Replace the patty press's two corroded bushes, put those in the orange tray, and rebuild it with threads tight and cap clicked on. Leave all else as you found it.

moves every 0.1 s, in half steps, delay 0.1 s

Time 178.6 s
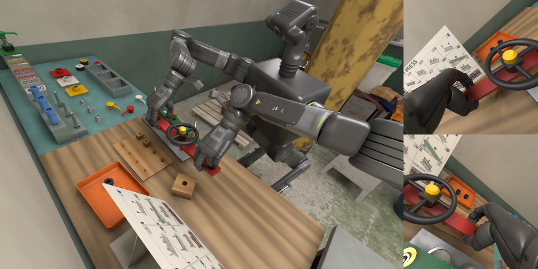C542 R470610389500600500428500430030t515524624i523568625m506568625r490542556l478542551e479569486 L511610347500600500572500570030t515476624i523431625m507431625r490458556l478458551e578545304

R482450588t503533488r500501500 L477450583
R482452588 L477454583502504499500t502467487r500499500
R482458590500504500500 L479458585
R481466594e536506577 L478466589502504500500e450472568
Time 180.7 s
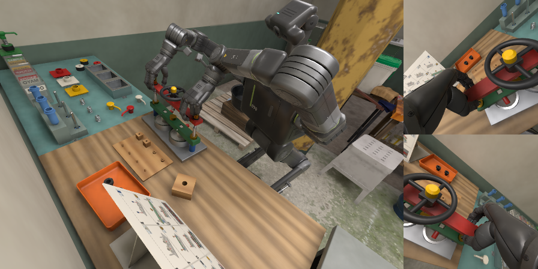C542 R459606435501600501424502435030t515523624i523568625m506568625r490543556l478542551e499577524 L498605391501600501576498565030t515476624i523431625m507431625r490457556l478458551e550537338

R502518499 L503520497
R502518499 L503518497
R502518500 L505520497
R502518500 L503520497
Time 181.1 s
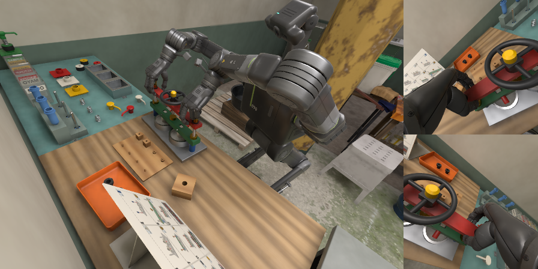C542 R459610435501600501424502435030t515523624i523568625m506568625r490543556l478542551e499578525 L498610391501600501576498565030t515476624i523431625m507431625r490457556l478458551e549539338

R502518500 L502520499
R502516499 L505516497
R502518500500500498500 L503518497
hold
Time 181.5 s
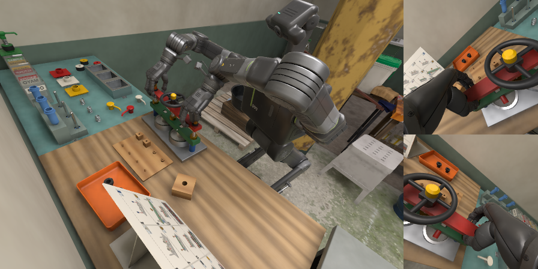C542 R459612435500600501424500435030t514523624i523568625m506568625r490543556l478542551e500579525 L498612391500600501576499565030t515476624i523431625m507431625r490457556l478458551e548540338

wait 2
R502514500 L503514497
Rt501526492i499486496m500487496 Lt502474492i499513496m499512495
Rt500509498i500495499m500496499 Lt500491498i500505499m500504499
Rt500499500i500501500m500501500 Lt500501500i500499500m500499500
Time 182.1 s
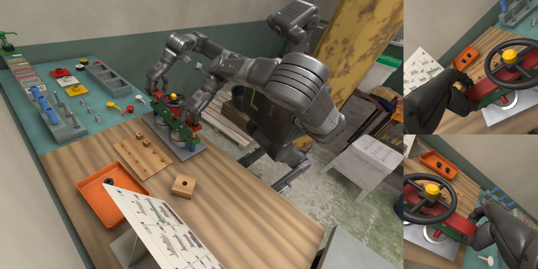C542 R459612435501600500424501435031t515523624i524568625m506569625r490543556l478542551e500579525 L498612391500600501576499565031t515477624i524431625m506431625r490457556l478458551e548540338

R502514499t500499500 Lt500501500
Rt500499500i499502500m500501500 Lt500501500i499498500m500498500
Rt500499500i500502500m500502500 Lt500501500i500498500m500498500
Rt500495500i500505500m500506500r500499502l500499501 Lt500505500i500494500m500494500r500501501l500500502
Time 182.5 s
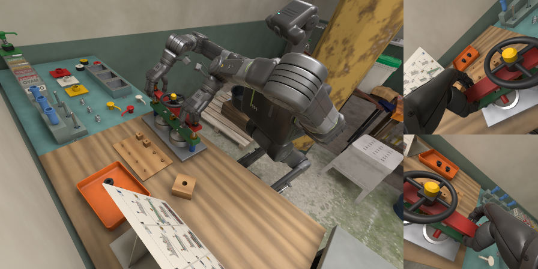C542 R459614436501600501424501435036t514520624i523571625m506571625r490543556l478542551e500579525 L498613391501600500576499565036t515480624i523429625m507429625r490457556l478459551e548540338

Rt500489500i500510500m500511500 Lt500510500i500490500m500490500r500502504l500501504
Rt500492500r500498508l501498505 Lt500508500r500501503
Rr500498507l500499503 Lt500504500i500495500r500501507l501502508
Rt501500500r500497509l501499506 Ll501501507
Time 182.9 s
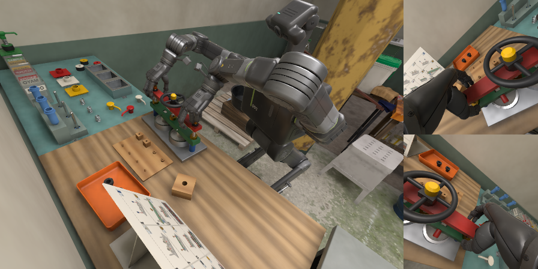C542 R459613436500600501424501435054t514512624i523580625m506581625r490540561l478540555e500579525 L498613391501600500576499565054t515488624i523420625m507419625r490459561l478461555e548540339

Rr500498509 Ll501500507
Rr499500508l501499504 Lr500500502l501499506
Rr499502507 Lr500500502l500499506
Rr499503507 Lr500500503
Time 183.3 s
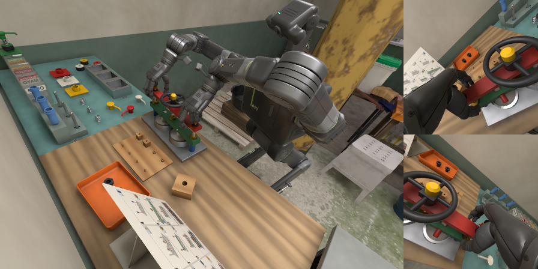C542 R460613436500600501424500435054t515512624i523581625m506582625r490538566l479539559e500579525 L498613391501600499576500565054t515488624i523419625m507419625r490460565l479461562e547540339

Rr500503507
R500506494r500503506 L499508496l500499502
R501490494 L499492496l500499501
R500472492500498498500 L497476497502500500500e510486502
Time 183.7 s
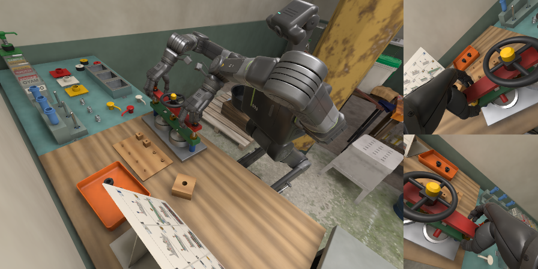C542 R460612436500600501424501435054t515512624i523581625m506582625r490540571l479539560e500579525 L498613391501600500576499565054t515488624i523419625m507419625r490460567l479461564e548540339

R489464487r499502503 L487462493l500500497e514482501
R475466484r500500499 L483462487500500502500r500500499l500500496
R465480483r500498496 L473476475l501501497
R465490485r500499494 L470490464l500500499
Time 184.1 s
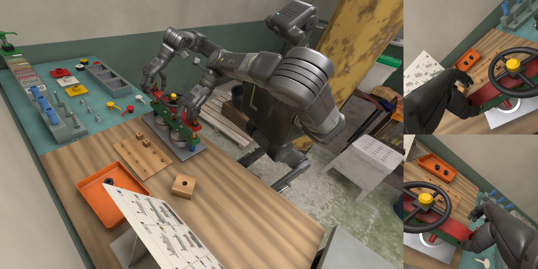C542 R455607433501600501424501435054t515512624i523581625m506582625r490541571l479539560e496577521 L494606389501600500576500566054t515488624i523419625m507419625r490460567l479461561e550537338

R476498490r500500495 L478498457l500500499
Rr500500498 L493498461l500500499
Rr500500499 L502498476
Rr500500499
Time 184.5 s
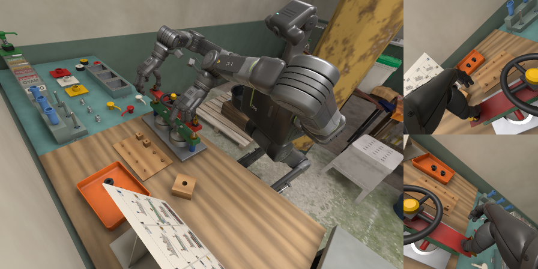C542 R452607432501600501424501435054t515512624i523581625m506582625r490540567l479539560e495577520 L491606382501600500576500566054t515488624i523419625m507419625r490460566l478461560e552539333

hold
hold
hold
R503498497
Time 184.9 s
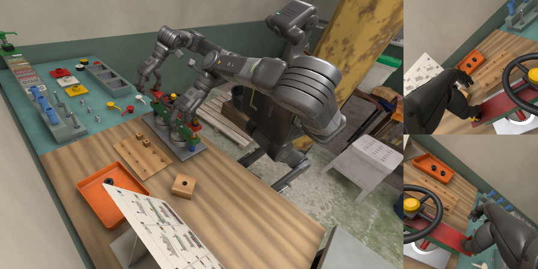C542 R452607432501600501424501435054t515512624i523581625m506582625r490540566l479539560e495577520 L491606382501600500576500565054t515488624i523419625m507419625r490460566l479461560e552539333

L504498499
L505498497
L505498495
hold
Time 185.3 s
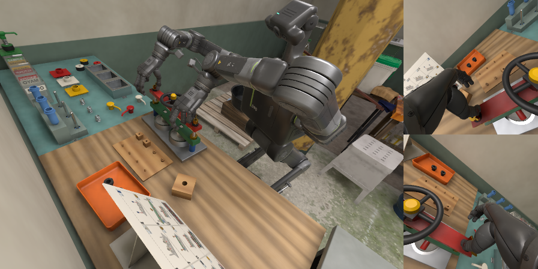C542 R452607432501600501424501435054t515512624i523581625m506582625r490540566l479539560e495577520 L492606381500600500576500565054t515488624i523419625m507419625r490460566l479461560e552539333

hold
Lt499499501
hold
R500494498 L506496501
R495486495498500501500 L508488510
R488480491 L514482518t498500500
R479484493 L522486518
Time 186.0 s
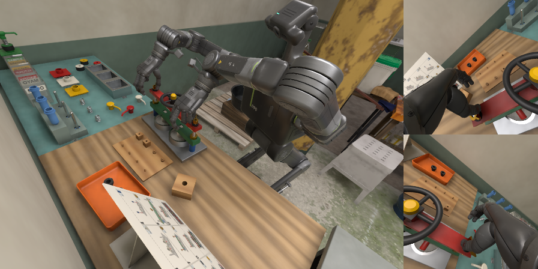C542 R451605431500600500424500435054t515512624i523581625m506582625r490540566l479539560e494576519 L492605382500600500576500565053t515487625i523419625m507419625r490460566l479461560e552538333

R473492500 L530494512t499501499
R471498509 L535498500
R476498521t497503500 L535498490t498505499e517490488
R486498530t496504500e513500516 L532498479t497506500e521490481
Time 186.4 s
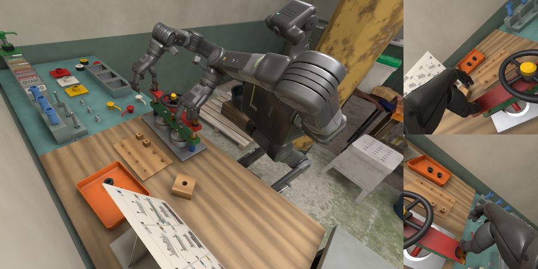C542 R445604432500600500424500435057t518510624i523581625m506582625r490540566l479539560e494576518 L497604384500600500576500566051t517485624i523419625m507419625r490460566l479461560e554536333

R498498533t494503500 L521500472t496505500
R508498533 L510498467
R519500530t493499500 L498500467t496501500
R528500521t494496500 L487500470500502500500t496498500
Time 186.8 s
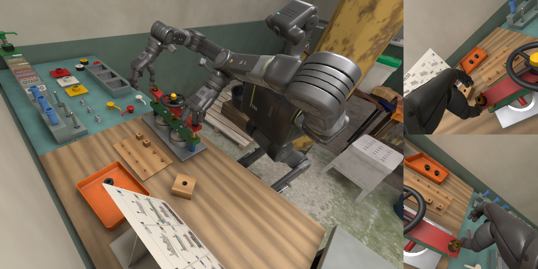C542 R445604437500600499424500435049t516517624i523581625m506582625r490540566l479539560e497577522 L500604379500600500576500566058t516492624i523419625m507419625r490460566l479461560e557536328

R534500511t497495500 L477498476
R536498497t499494500 L472498487t497495500
R534498486t501493500 L469498499t499494500
R527498476t503494501 L472498512t501493500
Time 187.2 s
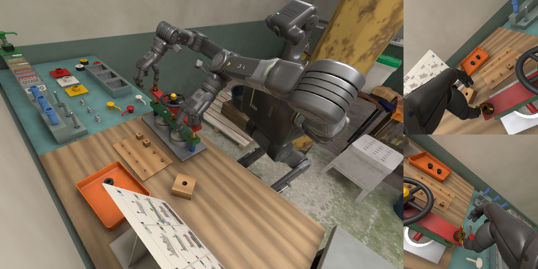C542 R451604439500600500424500435052t510515624i523581625m506582625r490540566l479539560e499578524 L496604376501600500576500565059t511493624i523419625m507419625r490460566l479461560e556538327

R516498469t504495501 L478498521t503492500
R503498464t506498501 L487498528t504492500
R492498467t507500500 L496498532t506495500
R482498473t507502500 L508498533t507497501
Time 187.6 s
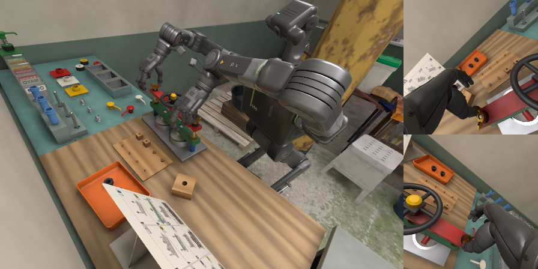C542 R453604433500600500424500434059t511507625i523581625m506582625r490540566l479539560e496576521 L492604380501600500576500565051t510485624i523419625m507419625r490460566l479461560e553539331

R475498484t506505500 L521500530t507500501e496488524
R470498495t504507500 L532500522t507503501
R472496505t501508500 L539500510t505506501
R475496517t499509500 L538500497t502508500
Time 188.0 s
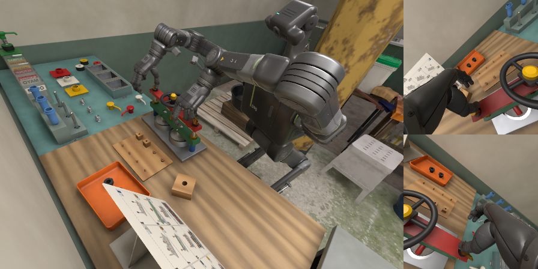C542 R447605431500600500424500435060t520507624i523581625m506582625r490540566l479539560e494576518 L495604384500600500576500565046t518480624i523419625m507419625r490460566l479461560e553536334

R482498524t496509500 L534500486t499509500
R492498533t494507499 L525500475t496508500
R504498534t493504499 L516498469t495506500
R515498532t492501499 L502498466t494504500
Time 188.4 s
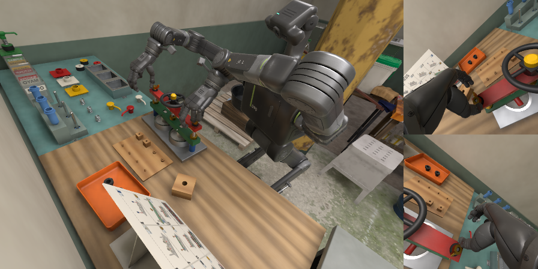C542 R444604435500600499424500435049t520518624i523581625m506582625r490540566l479539560e496577521 L500605382500600500576500565055t521489625i523419625m507419625r490460566l479461560e556536329

R525500525t493497500 L492498467t493501500
R533500515t495494501 L482498473t494498500
R536500503t497492501 L475498484t495495500
R535498490t499491501 L470498495t497494500
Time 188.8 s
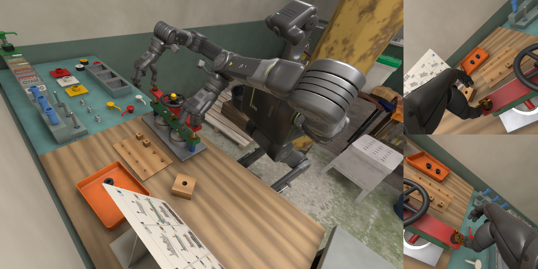C542 R448604439500600500424500435048t512519624i523581625m506582625r490540566l479539560e499578524 L498605376501600500576500565060t515494624i523419625m507419625r490460566l479461560e557538326

R530498479t502492500e496490499 L469498507t498493500
R520498470t503493500 L475498517t501492500
R508498467t505496500 L484498525t503491500
R496498466t506498501 L492498531t507493500e484494531
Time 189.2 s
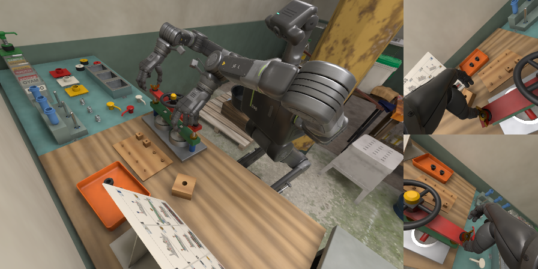C542 R453605436500600500424500435057t509509624i523581625m506582625r490540566l479539560e497577523 L493605378501600499576500565055t508489624i523419625m507419625r490460566l479461560e554539329

R487498470t507501501 L504498534t508495500
R476498480t506504501 L517498533t509498500
R472498489t505507500 L527500525t508501500
R468496502t503509500 L533500515t507505501
